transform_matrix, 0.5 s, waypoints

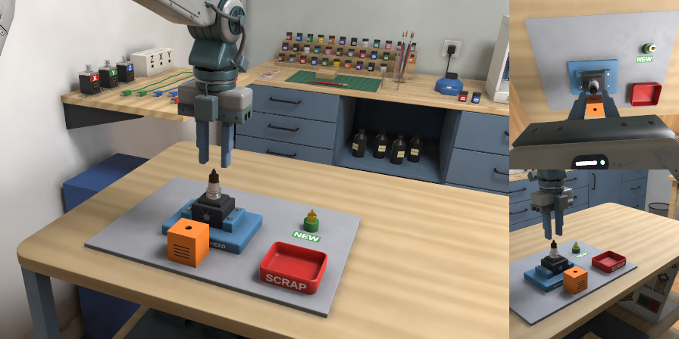R 629 122 951, 0 0 -100, 17 -99 0, 29. Camera 51 -259 1239, 81 43 -41, 48 -88 4
matrix: 0.985 0.170 -0.002 0.629 0.170 -0.985 0.001 0.122 -0.002 -0.001 -1.000 0.951; gripper: 0.029

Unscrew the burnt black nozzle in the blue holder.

matrix: 0.990 0.138 -0.003 0.629 0.138 -0.990 0.001 0.122 -0.003 -0.001 -1.000 0.922; gripper: 0.026
